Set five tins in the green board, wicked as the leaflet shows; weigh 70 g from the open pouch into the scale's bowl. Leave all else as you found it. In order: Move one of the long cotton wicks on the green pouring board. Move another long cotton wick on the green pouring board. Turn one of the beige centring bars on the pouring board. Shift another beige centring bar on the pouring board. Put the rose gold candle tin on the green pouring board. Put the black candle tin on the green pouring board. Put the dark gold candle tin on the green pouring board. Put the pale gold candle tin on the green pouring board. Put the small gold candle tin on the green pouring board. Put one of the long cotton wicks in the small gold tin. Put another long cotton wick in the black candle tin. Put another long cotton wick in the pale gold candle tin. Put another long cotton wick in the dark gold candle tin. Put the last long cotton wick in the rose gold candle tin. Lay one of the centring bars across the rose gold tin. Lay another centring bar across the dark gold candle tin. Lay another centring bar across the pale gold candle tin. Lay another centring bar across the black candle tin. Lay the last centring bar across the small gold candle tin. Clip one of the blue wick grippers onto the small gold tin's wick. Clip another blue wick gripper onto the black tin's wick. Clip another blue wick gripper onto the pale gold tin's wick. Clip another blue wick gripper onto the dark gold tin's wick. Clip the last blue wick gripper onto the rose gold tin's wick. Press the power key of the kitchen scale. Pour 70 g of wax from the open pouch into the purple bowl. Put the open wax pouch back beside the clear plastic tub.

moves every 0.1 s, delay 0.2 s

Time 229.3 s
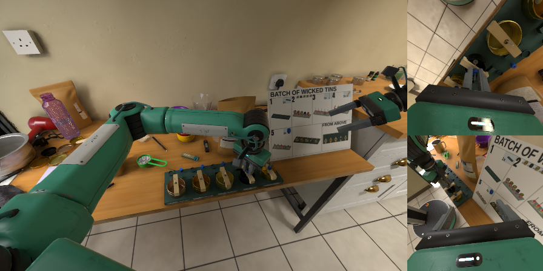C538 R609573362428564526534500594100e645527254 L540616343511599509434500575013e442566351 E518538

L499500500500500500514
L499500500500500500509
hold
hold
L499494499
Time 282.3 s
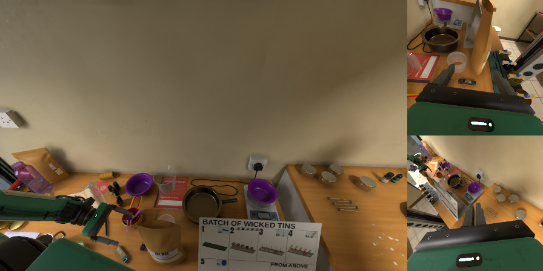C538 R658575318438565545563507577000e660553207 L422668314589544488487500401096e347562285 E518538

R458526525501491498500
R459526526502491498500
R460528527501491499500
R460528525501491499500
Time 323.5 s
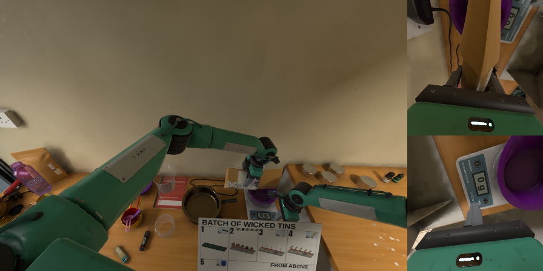C538 R585690334486599502515500599000e637577274 L548660366477597502494500400058e475573343 E518538

hold
hold
hold
hold
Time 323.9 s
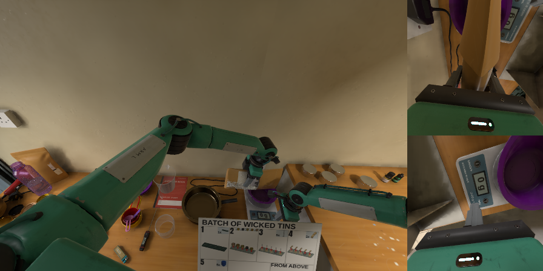C538 R585690334486599502515500599000e637577274 L548660366477597502494500400058e475573343 E518538

hold
hold
hold
hold
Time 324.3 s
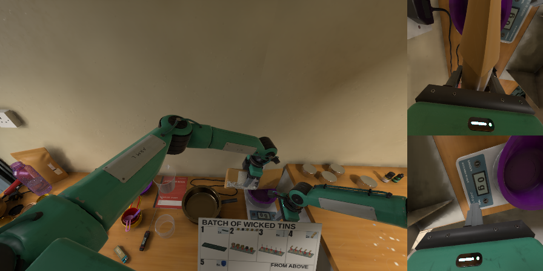C538 R585690334486599502515500599000e637577274 L548660366477597502494500400058e475573343 E518538

hold
hold
hold
hold
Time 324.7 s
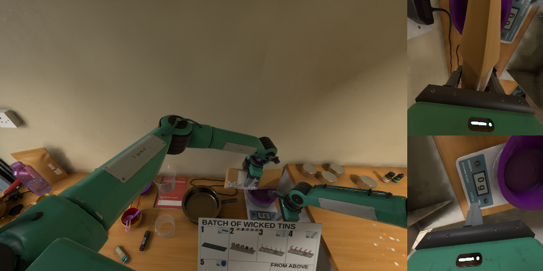C538 R585690334486599502515500599000e637577274 L548660366478597502494500400058e475573343 E518538

hold
hold
hold
hold
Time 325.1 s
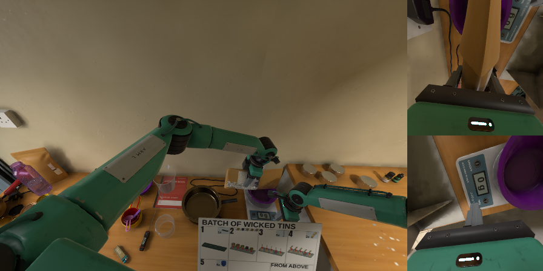C538 R585690334486599502515500599000e637577274 L548660366477597502494500400058e475573343 E518538

hold
hold
hold
L496496499500500504500
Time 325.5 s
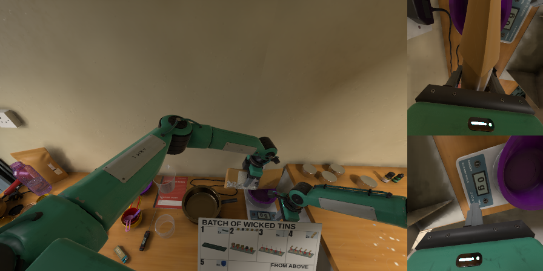C538 R585690334486599502515500599000e637577274 L548660366478597502494500400058e475573343 E518538

L493494499500500507500
L494493499500500509500
L497493499501500509500
L499494498501500506500
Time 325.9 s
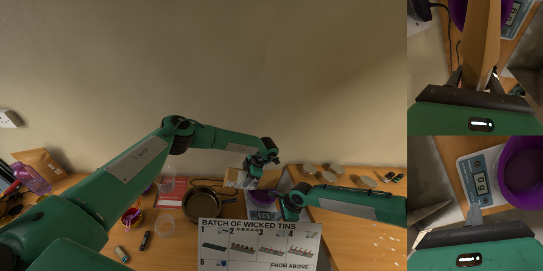C538 R585690334486599502515500599000e637577274 L546659366470595502494500400058e478573342 E518538

hold
L497497499500500501500
hold
hold
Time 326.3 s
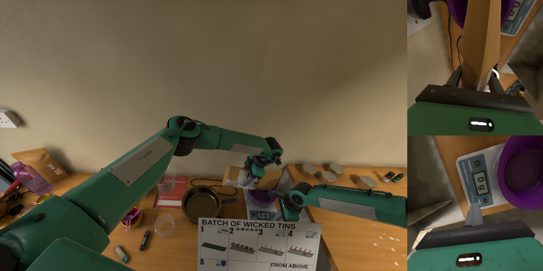C538 R585690334486599502515500599000e637577274 L546658366465594502493500400058e481573341 E518538

L499498499
hold
hold
hold
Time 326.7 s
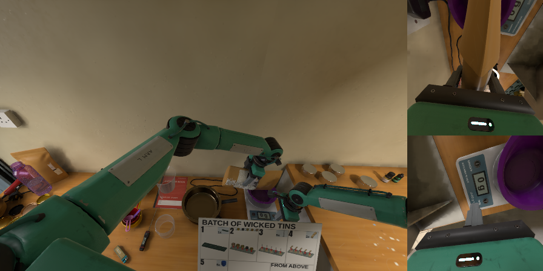C538 R585690334486599502515500599000e637577274 L547658366465594502493500400058e481573341 E518538

L499496499500500502500
L500495499500500504500
L501496499
hold
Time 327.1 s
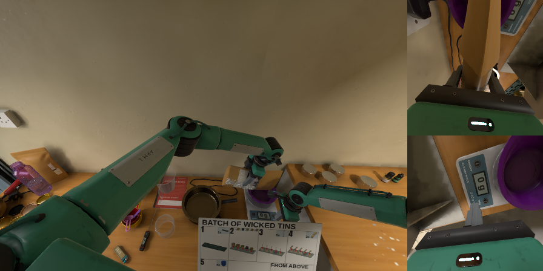C538 R585690334486599502515500599000e637577274 L547658366463593502493500400058e483573340 E518538

hold
hold
hold
hold
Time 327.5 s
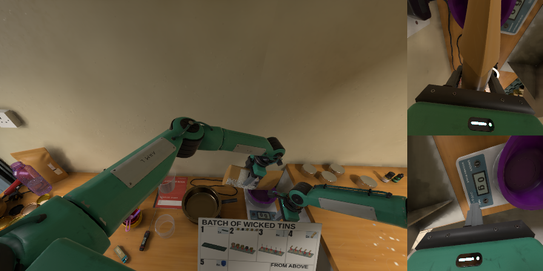C538 R585690334486599502515500599000e637577274 L547658366462592502493500400058e484573340 E518538

L498498499
hold
L497497499
hold
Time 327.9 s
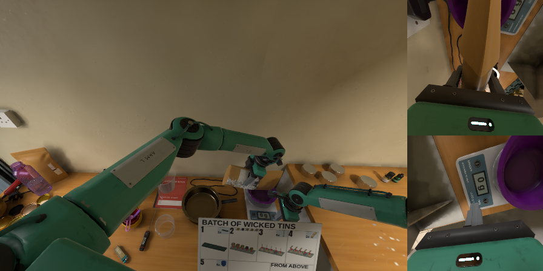C538 R585690334486599502515500599000e637577274 L547658366462593502493500400058e484573340 E518538

hold
hold
hold
hold
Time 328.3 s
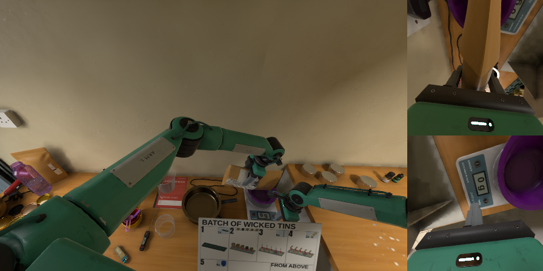C538 R585690334486599502515500599000e637577274 L547658366462593502493500400058e483573340 E518538

hold
hold
hold
L500495498501500503500
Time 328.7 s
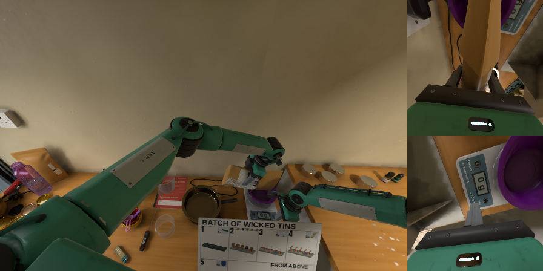C538 R585690334486599502515500599000e637577274 L547658366462593502493500400058e483573340 E518538

L501493498501500505500
L501494498500500504500
R499499499 L499496499500499502500
hold
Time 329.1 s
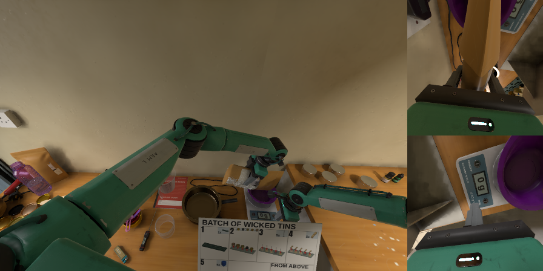C538 R585690334486599502515500599000e637577274 L548656366458591503493500400058e486573338 E518538

hold
hold
hold
hold
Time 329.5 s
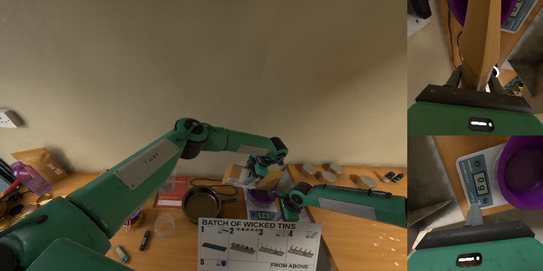C538 R585690334486599502515500599000e637577274 L548656366458591503494500400058e487573338 E518538

hold
hold
hold
hold
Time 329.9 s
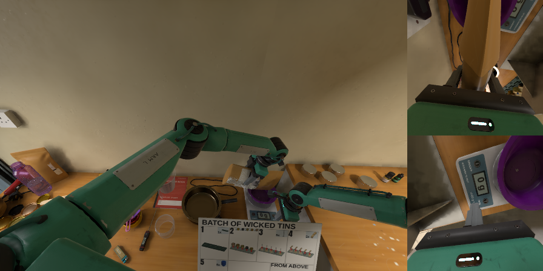C538 R585690334486599502515500599000e637577274 L548656366458591503494500400058e487573338 E518538

L500495499500500503500
L502492498500500505500
L502493497501500504500
hold
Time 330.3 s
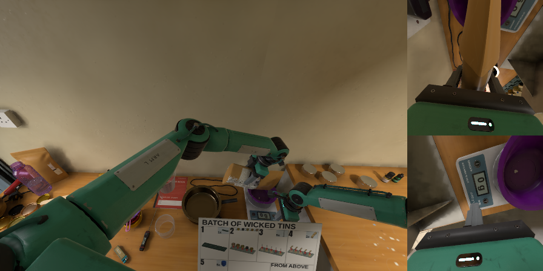C538 R585690334486599502515500599000e637577274 L548655366455589502494499400058e490573337 E518538

hold
hold
hold
hold
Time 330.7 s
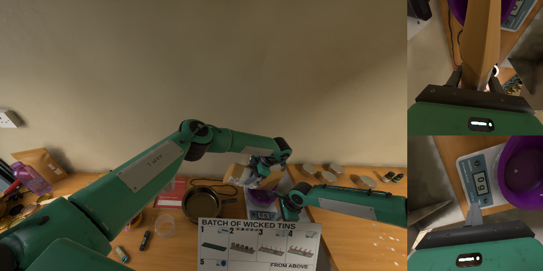C538 R585690334486599502515500599000e637577274 L549655366454589503493500400058e490573336 E518538

hold
hold
hold
hold
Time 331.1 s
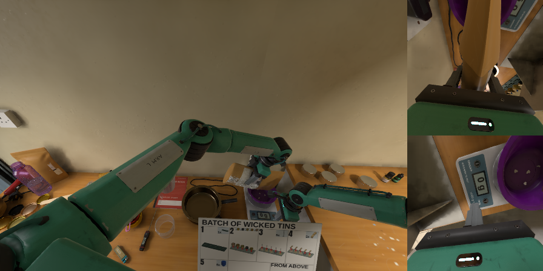C538 R585690334486599502515500599000e636577274 L549655365454589503493500400058e490573336 E518538

hold
L500495500500500503500
L502492500500500505500
L502493498500500504500
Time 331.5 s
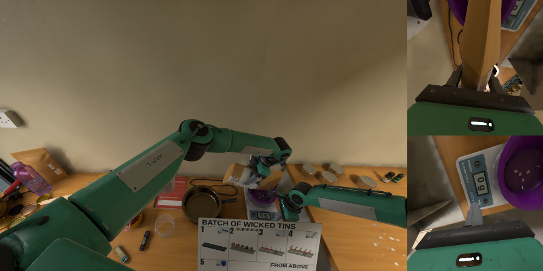C538 R585690334486599502515500599000e637577274 L549655366453588503493500400058e491573336 E518538

hold
hold
hold
hold
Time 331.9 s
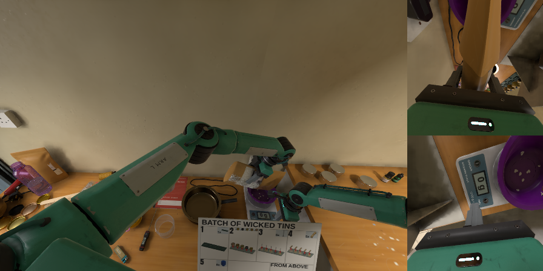C538 R585690334486599502515500599000e636577274 L549653366450586503493500400058e494573334 E518538

hold
hold
hold
hold
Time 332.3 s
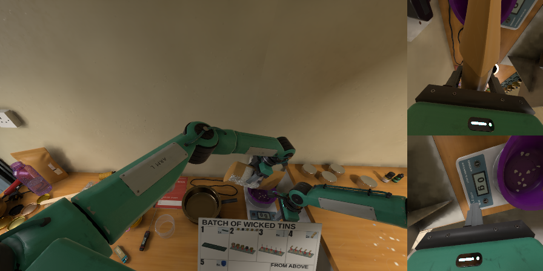C538 R585690334486599502515500599000e636577274 L550653366450587503493500400058e494573334 E518538

hold
hold
L499494499501500503500
L501491499501500505500
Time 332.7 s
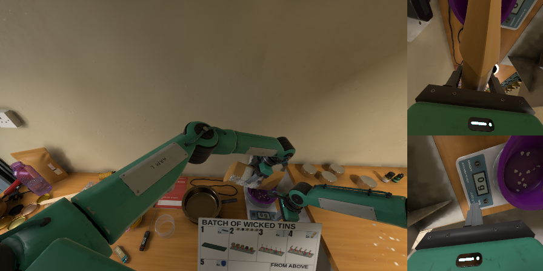C538 R585690334486599502515500599000e637577274 L550653366450587503493500400058e494573334 E518538

L501492498500500504500
L499496498500500502500
hold
hold
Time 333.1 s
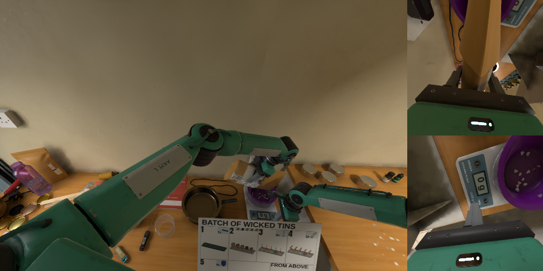C538 R585690334486599502515500599000e636577275 L550652366446584504493500400058e497574332 E518538

hold
hold
hold
hold
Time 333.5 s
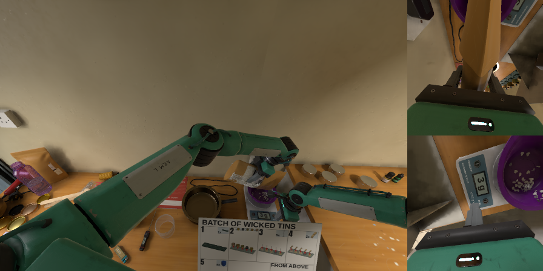C538 R585690334486599502515500599000e637577274 L550652366446584504493500400058e497574332 E518538

hold
hold
hold
L498495499500500503500
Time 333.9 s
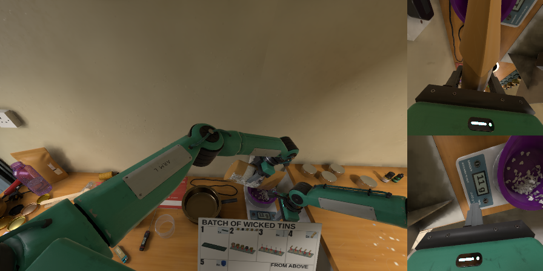C538 R585690334486599502515500599000e636577274 L550652366446584504493500400058e497574332 E518538

L498493499500500505500
L498493499
L498496498
hold
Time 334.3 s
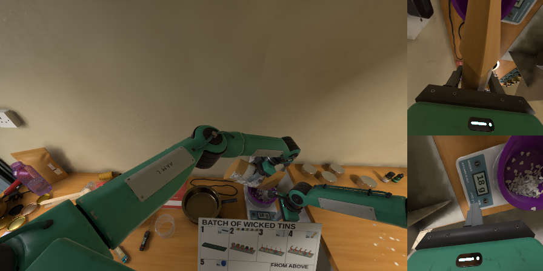C538 R585690334486599502515500599000e636577274 L550650366442582504493500400058e500574330 E518538

L498498499
hold
hold
hold
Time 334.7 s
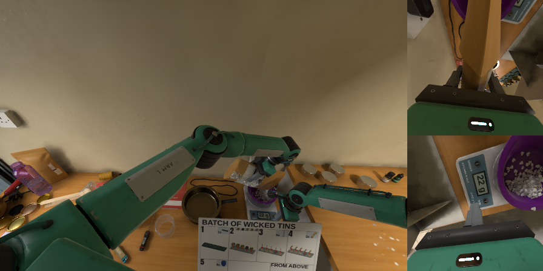C538 R585690334486599502515500599000e637577274 L550650366443582504493500400058e500574330 E518538

hold
L497498498
hold
hold
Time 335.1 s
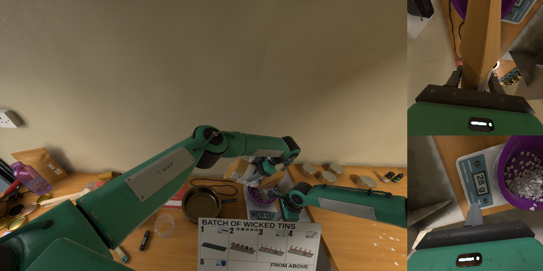C538 R585690334486599502515500599000e636577274 L550650366443582504493500400058e500574330 E518538

hold
hold
hold
hold
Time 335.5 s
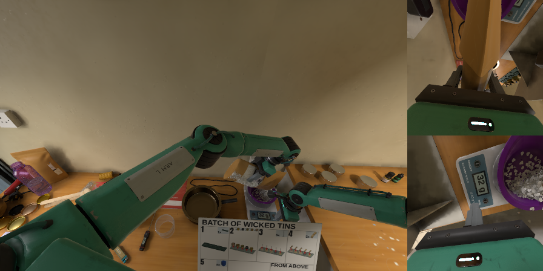C538 R585690334486599502515500599000e636577274 L550650366443582504493500400058e499574330 E518538

hold
hold
hold
L498502499500500497500
